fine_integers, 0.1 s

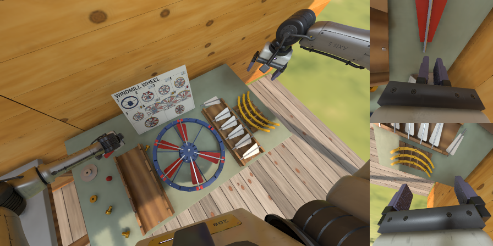R 521 -437 375, 0 0 -100, 68 73 0, 94. L 491 319 71, 39 20 -90, 80 41 44, 14. Base. Head -15 69. Camera 214 -14 801, 35 -9 -93, -26 -97 0
52079,-43725,37474,11487,29208,-11,9400,49150,31862,7144,14946,24295,5596,1416,0,0,0,-2605,11986

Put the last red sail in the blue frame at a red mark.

52085,-43719,37493,11485,29208,0,9400,48869,31653,4089,14937,24268,5604,1416,-16,-18,4,-2601,11982
